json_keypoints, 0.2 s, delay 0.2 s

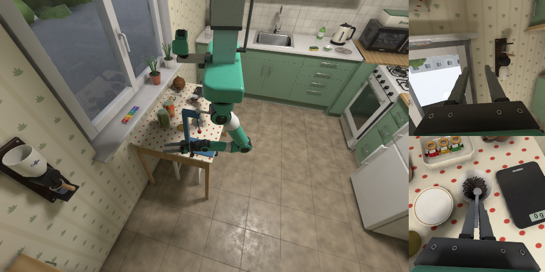R 188 -581 91, 51 -27 -82, -54 -84 -6, 8. L 318 228 285, 99 8 -10, -8 100 0, 38. Base. Camera 26 899 1174, 5 -66 -75, -100 -8 0
{"right": {"points": [126.6, -549.2, 189.0, 195.1, -569.7, 91.7, 180.1, -593.0, 90.0]}, "left": {"points": [199.3, 218.0, 297.4, 315.9, 256.7, 285.2, 320.7, 199.2, 285.3]}, "base": [0.0, 0.0, 0.000]}

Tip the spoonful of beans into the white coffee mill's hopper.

{"right": {"points": [138.2, -576.1, 193.5, 195.6, -583.9, 88.0, 182.2, -598.1, 83.7]}, "left": {"points": [199.3, 218.1, 297.4, 315.8, 256.8, 285.3, 320.6, 199.3, 285.3]}}
